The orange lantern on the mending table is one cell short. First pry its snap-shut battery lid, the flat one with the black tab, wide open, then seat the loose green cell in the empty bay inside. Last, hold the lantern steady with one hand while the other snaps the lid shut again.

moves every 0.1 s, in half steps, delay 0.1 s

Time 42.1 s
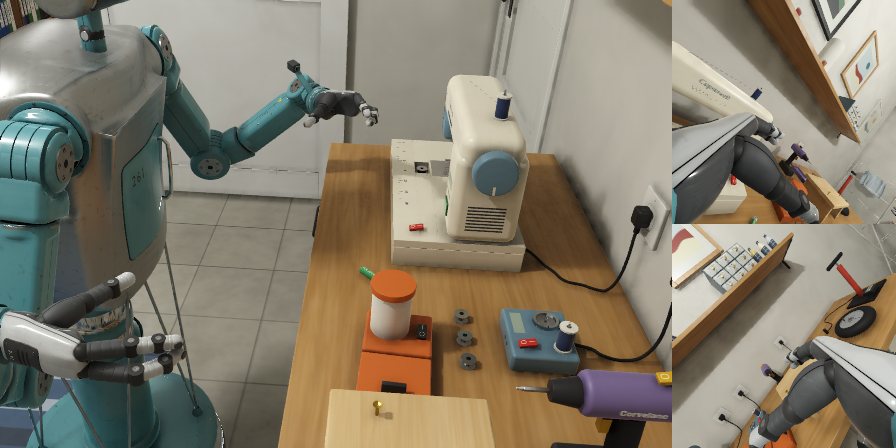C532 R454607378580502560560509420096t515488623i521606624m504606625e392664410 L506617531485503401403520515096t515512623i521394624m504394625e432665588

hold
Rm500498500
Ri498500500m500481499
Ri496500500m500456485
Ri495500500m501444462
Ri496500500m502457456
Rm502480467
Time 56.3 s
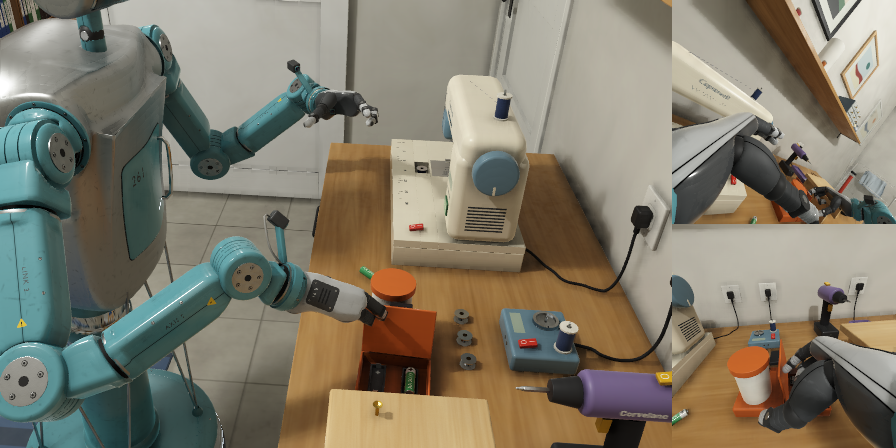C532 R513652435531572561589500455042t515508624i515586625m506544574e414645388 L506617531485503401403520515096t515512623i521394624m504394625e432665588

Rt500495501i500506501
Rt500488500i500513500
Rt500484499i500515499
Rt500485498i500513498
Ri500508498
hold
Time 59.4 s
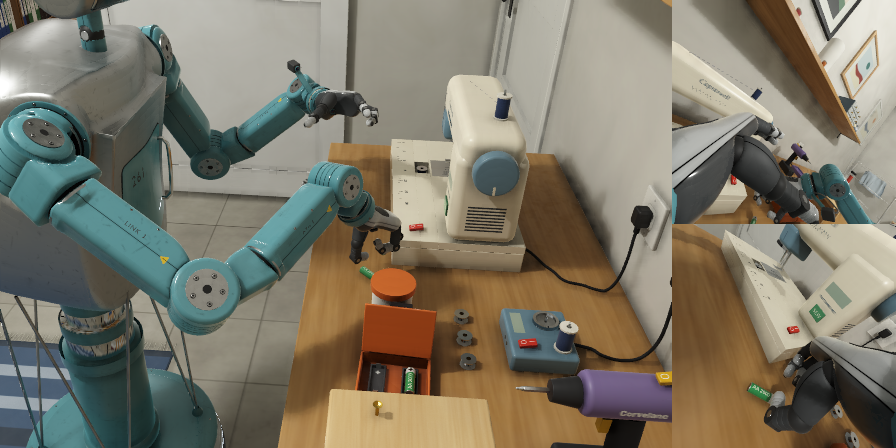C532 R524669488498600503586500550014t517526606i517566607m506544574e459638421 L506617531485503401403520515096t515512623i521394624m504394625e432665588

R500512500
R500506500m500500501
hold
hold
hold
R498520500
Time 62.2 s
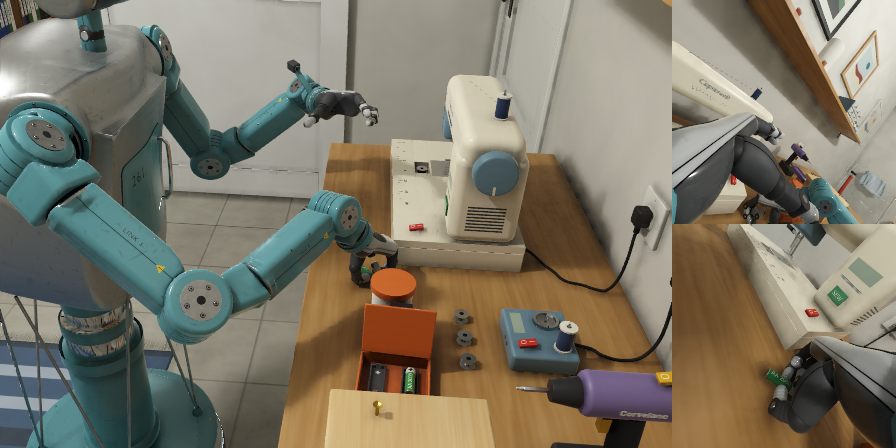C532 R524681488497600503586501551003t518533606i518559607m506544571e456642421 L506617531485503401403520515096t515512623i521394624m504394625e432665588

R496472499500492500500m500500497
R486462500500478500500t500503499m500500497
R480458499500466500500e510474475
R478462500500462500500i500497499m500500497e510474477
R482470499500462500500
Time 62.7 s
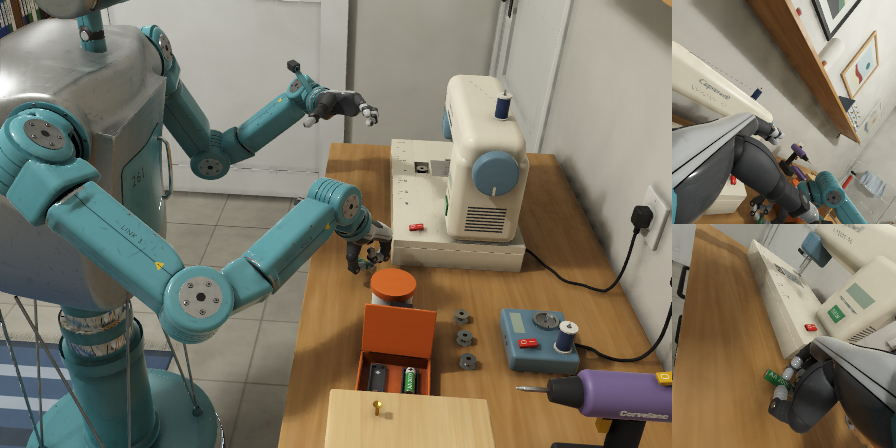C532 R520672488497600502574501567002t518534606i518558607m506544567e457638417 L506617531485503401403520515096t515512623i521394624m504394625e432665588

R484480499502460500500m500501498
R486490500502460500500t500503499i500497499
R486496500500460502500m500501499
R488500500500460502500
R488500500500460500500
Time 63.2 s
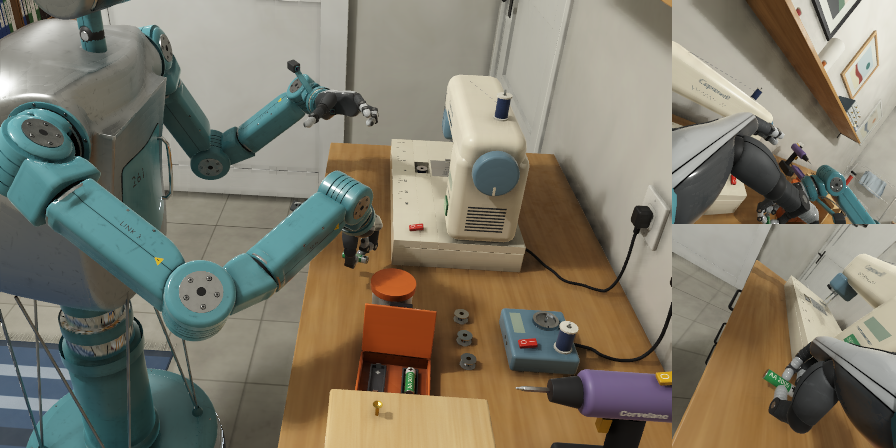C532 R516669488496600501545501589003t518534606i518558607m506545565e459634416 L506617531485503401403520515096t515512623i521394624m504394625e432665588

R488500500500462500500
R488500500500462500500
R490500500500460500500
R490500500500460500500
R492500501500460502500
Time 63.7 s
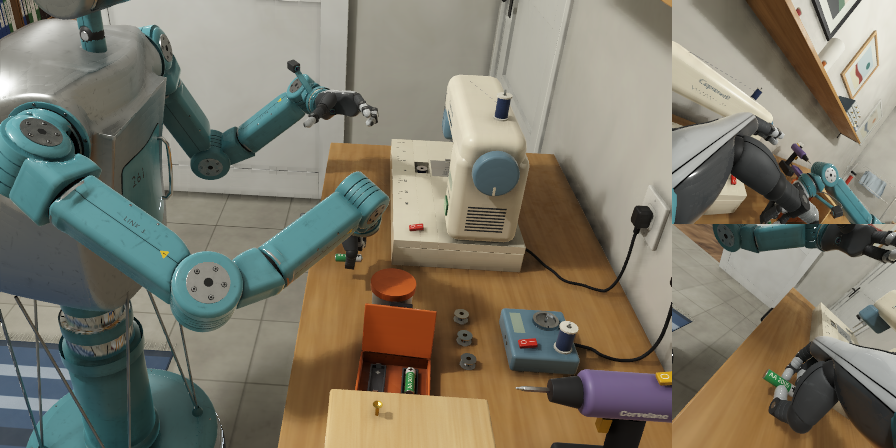C532 R513669488496600500511500599003t518534606i518558607m506545564e461632419 L506617531485503401403520515096t515512623i521394624m504394625e432665588

R492500501500460502500
R494500501500460500500
R494500501500462500500
R494500501500462500500
R494502501500460500500
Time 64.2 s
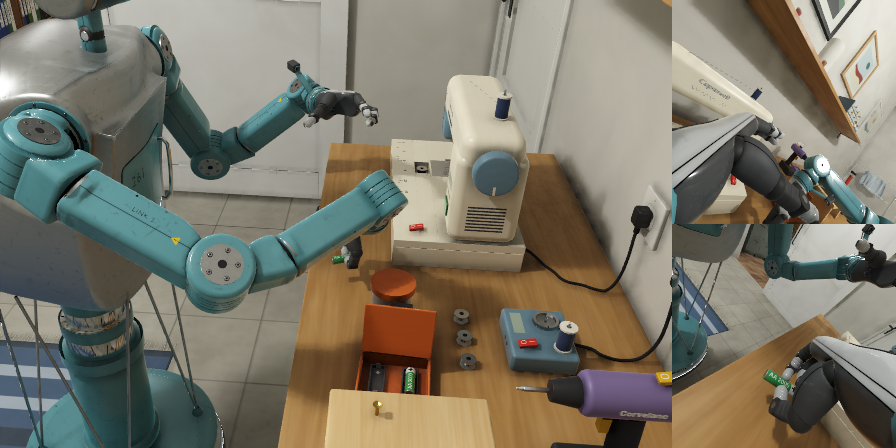C532 R511669488496600499475500597003t518534606i518558607m506545564e465629426 L506617531485503401403520515096t515512623i521394624m504394625e432665588

R494510499500460500500
R494518501500462500500
R494526501498466500500
R496528501498472500500
R498528500500476500500
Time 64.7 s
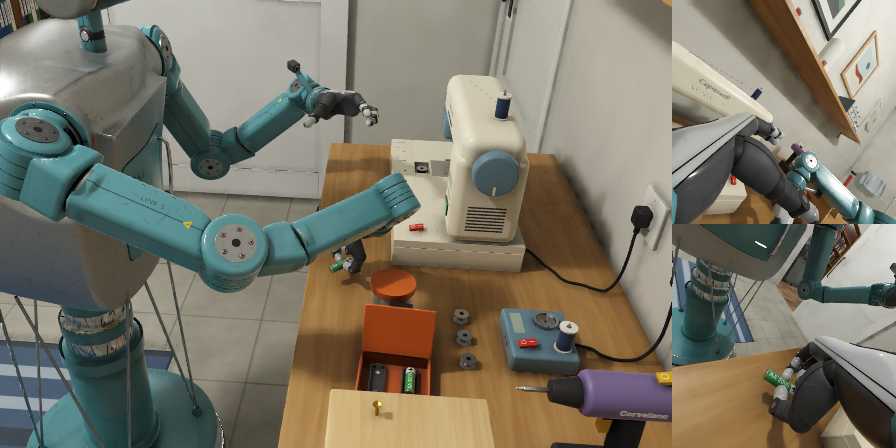C532 R510674488497600498445500584003t517534606i518558607m506545564e468627435 L506617531485503401403520515096t515512623i521394624m504394625e432665588

R498528500500478500500
R498524500500484500500
R498516500500488500500
R498510500500492500500
hold
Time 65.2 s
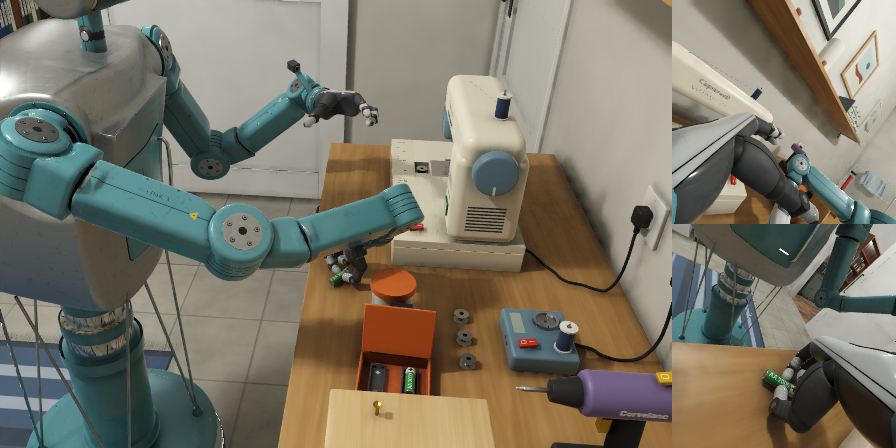C532 R509679488497600498434499575003t518534606i518558607m506545564e469627440 L506617531485503401403520515096t515512623i521394624m504394625e432665588

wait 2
Rt500502499i500498499
Rt499500500i500499500
Rt500499500i500501500
Rt500498500i500502500
Rt501497501i500503500
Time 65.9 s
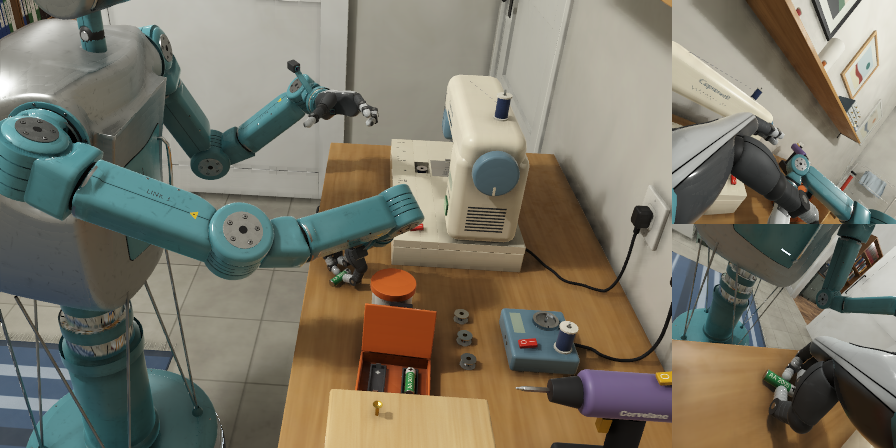C532 R509679488497600498434500575004t517533606i518559608m506545564e469627440 L506617531485503401403520515096t515512623i521394624m504394625e432665588

Rt500497500i499504500
Rt500494501i499507500m500499504
Ri499506500m500500506
Rt500497500m500500506
Rm500500506
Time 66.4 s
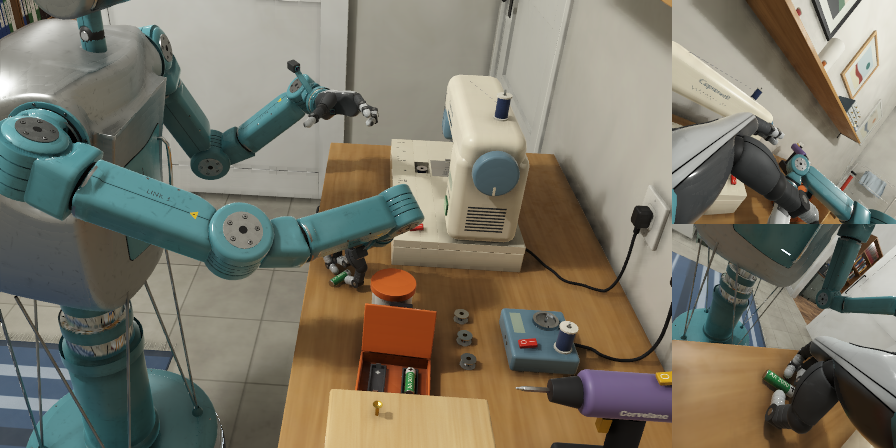C532 R509679488497600498434500575014t517526607i517567608m506544570e469627440 L506617531485503401403520515096t515512623i521394624m504394625e432665588

R500492500500502500500t500500499m500499504
R500480500500508500500
R500472500500514498500m500500501
R500470500503522496500
R500472500503526496500m500500501e493502458
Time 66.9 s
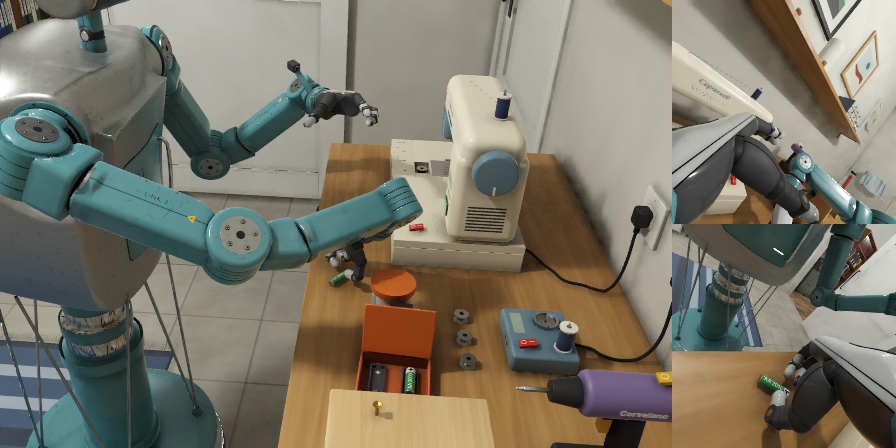C532 R509674488498600498442500581014t517526606i517567608m506544574e468627435 L506617531485503401403520515096t515512623i521394624m504394625e432665588

R502472500502526498500e492500460
R502478500502534498500e488508460
R500490500500550498500
R500498498500566500500
R500500498500578500500
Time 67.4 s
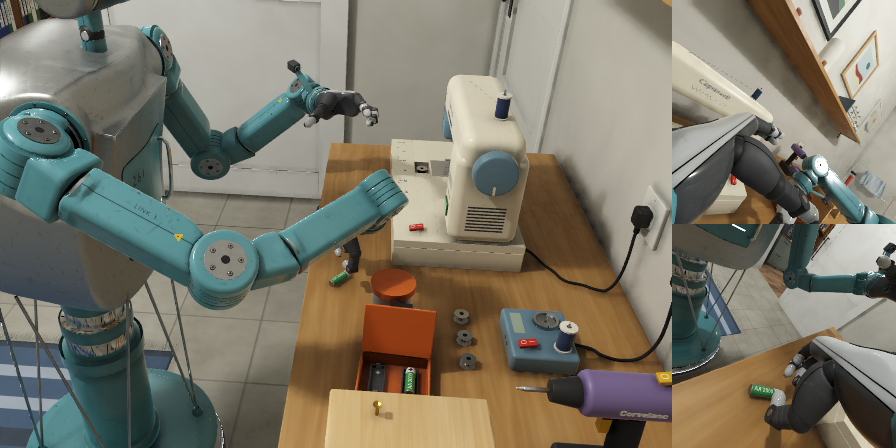C532 R510670488500600499478501597014t517526606i517567608m506543574e464631423 L506617531485503401403520515096t515512623i521394624m504394625e432665588

R500502500500588500500
R498502500500594500500
R498500500502596500500
R500500502502598500500
R500500502500598500500
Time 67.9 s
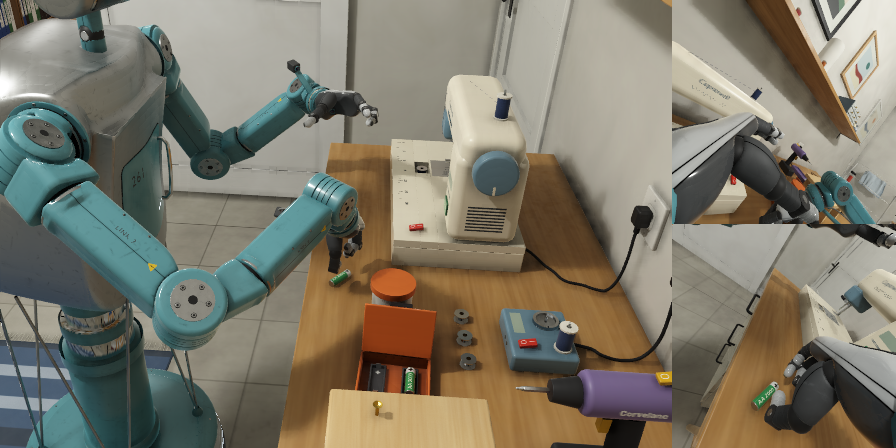C532 R510670488499600499558501582014t517526606i517567608m506543574e455638412 L506617531485503401403520515096t515512623i521394624m504394625e432665588

R500500500500598500500
R500500500500600498500
R500500502498600500500
R502500502498600500500
R502500500498600500500
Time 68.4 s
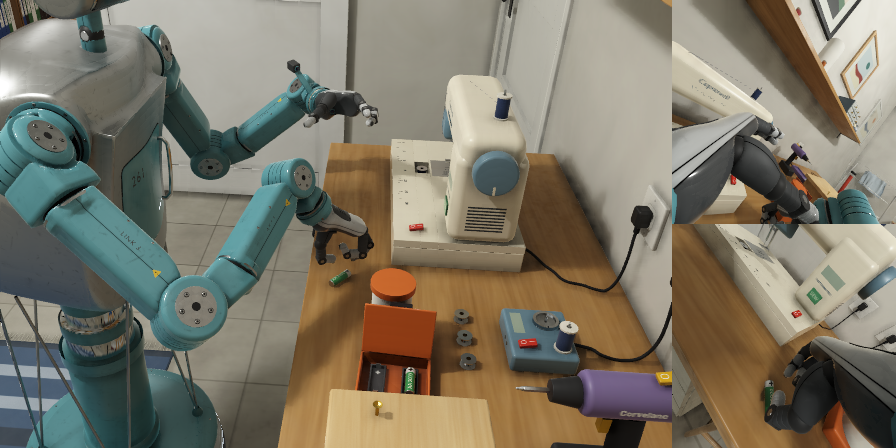C532 R510670488499600501600501507014t517526606i517567608m506543574e454645424 L506617531485503401403520515096t515512623i521394624m504394625e432665588

R500502500498588500500
R498500500498566502500
R498500500498552502500e515490543
R499500504498546502500e549440510
R499502504498546502500e575392490
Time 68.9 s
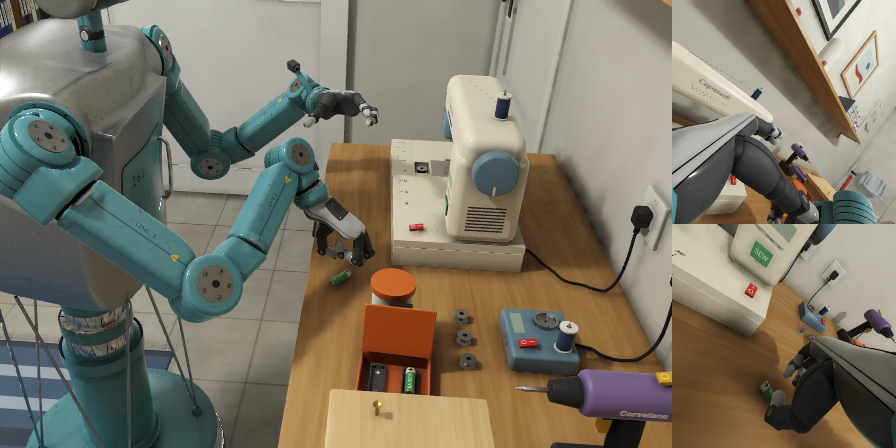C532 R509670489500600501586501449014t517526606i517567608m506543574e459643437 L506617531485503401403520515096t515512623i521394624m504394625e432665588

R501502496498552502500e569380497
R501500492498544500500e545412511
R501496496500528500500e522452512
R500498498500514502500
hold
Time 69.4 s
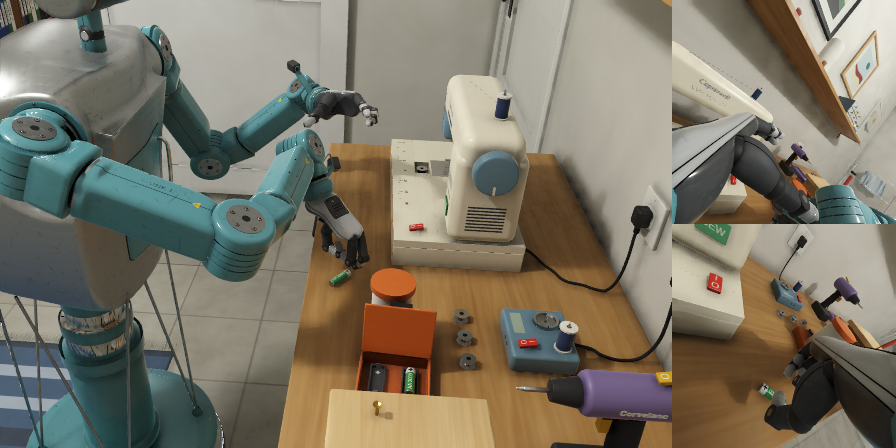C532 R510670488500600499566500425014t517526606i517567608m506543574e470624438 L506617531485503401403520515096t515512623i521394624m504394625e432665588

hold
R496514497510494491500e499498471
R493528493519490481500e492500448
R492534488520490479500e487510443
R493532491517492483500e483518455
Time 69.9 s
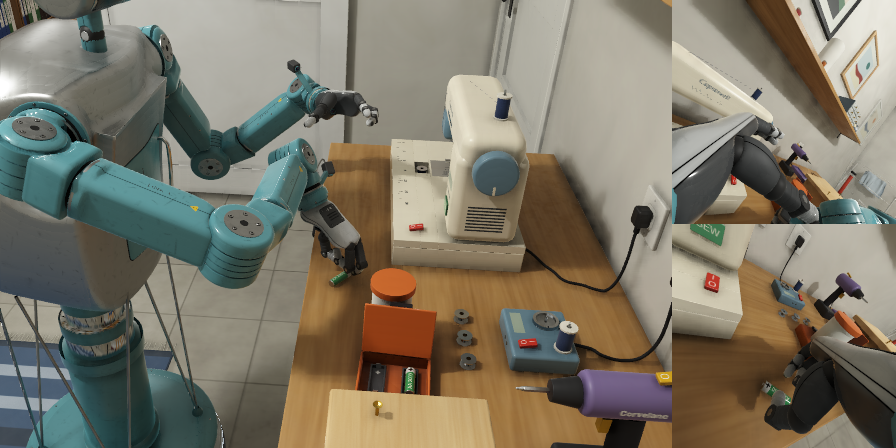C532 R509674487510599509570500428014t517526606i517567608m506543574e468625431 L506617531485503401403521515096t515512623i521394624m504394625e432665588

R495532495512494490500e487520471
R498526498
R498520500
R500512500
hold
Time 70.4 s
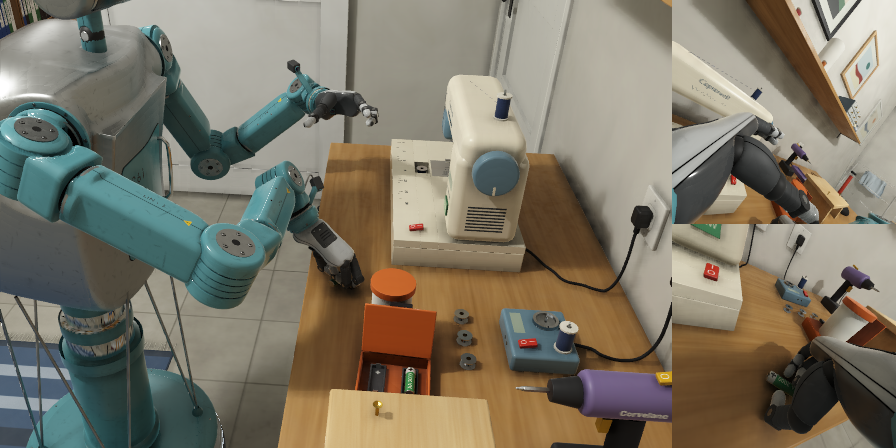C532 R508680487514598515571500430014t517526606i517567608m506543574e466628427 L506617531485503401403520515096t515512623i521394624m504394625e432665588

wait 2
Rt500505500i500495500
hold
R500502500i501495500
Ri501495500
Ri501495500
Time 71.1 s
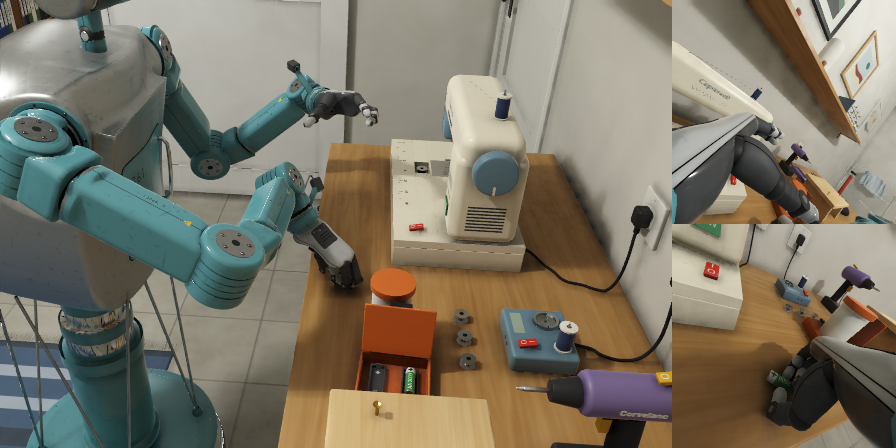C532 R508681487514598515571500430007t518531606i518562608m506543574e466628427 L506617531485503401403520515096t515512623i521394624m504394625e432665588

Rt500502500i500495500
Rt500503500i500495500
Rt500499500i500499500
Rt500501499i500498499m500500498
Rt500502498i500498498m500500497
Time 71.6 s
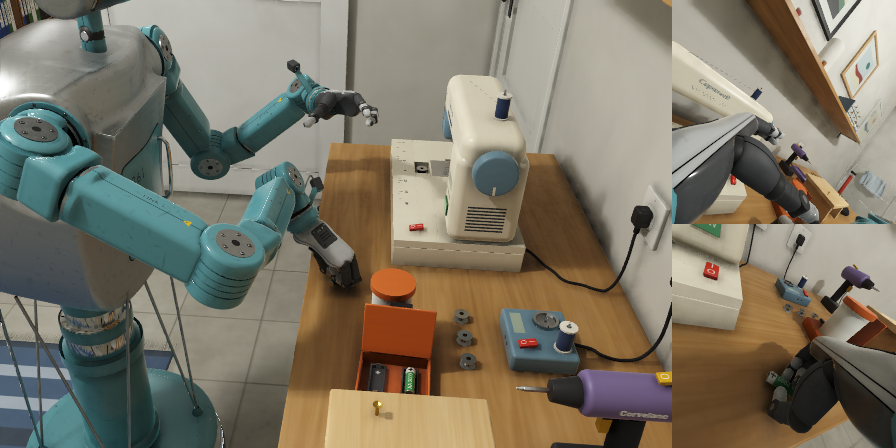C532 R508681487514598514571500430005t518531606i518558608m507543574e466628427 L506617531485503401403520515096t515512623i521394624m504394625e432665588

R500498500t501504499i501497499m500500497
R500490500t500503499m500500497
R502480500i501496499m500500497
R502472500t500503499m500500497
R497460493i500495498m500500497
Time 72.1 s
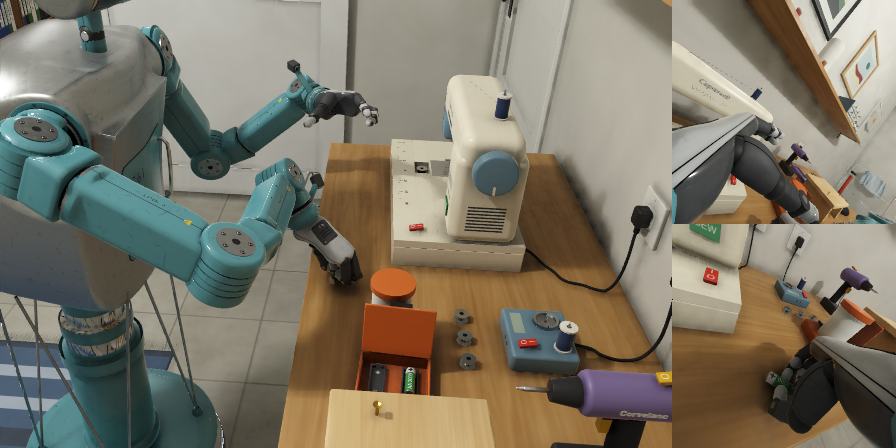C532 R509677487514598515571500430002t518533606i519557608m507544569e467627427 L506617531485503401403520515096t515512623i521394624m504394625e432665588

R493446483502496500500
R485434467502492502500m500500497e500464453
R478424450503488505500e491456432
R474422435505484505500e480454416
R476426423505482505500i501496498m500501498e467456405
